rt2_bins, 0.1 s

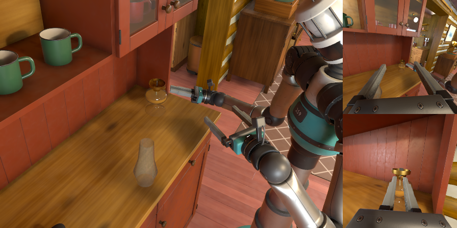R 416 -465 132, 98 -13 16, -13 -99 0, 18. L 360 70 397, 31 -95 -7, -93 -32 18, 80. Camera 627 775 949, -14 -78 -61, -99 11 8

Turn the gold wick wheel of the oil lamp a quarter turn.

0 132 127 127 128 128 129 199 128 128 128 128 128 128 0
